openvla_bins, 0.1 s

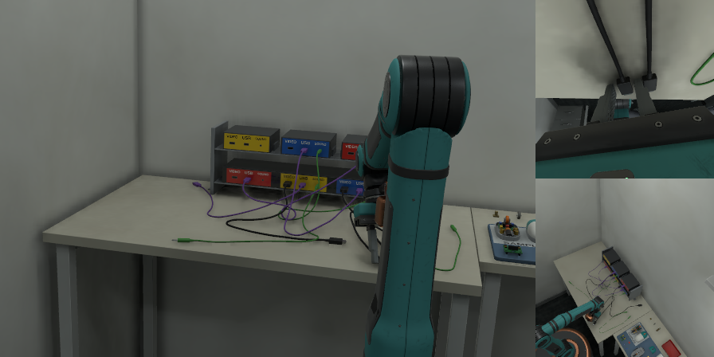R 257 177 1548, 4 98 -20, 98 0 18, 30. Camera 565, 4 -97 -25

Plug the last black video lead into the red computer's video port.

127 128 128 128 130 128 0
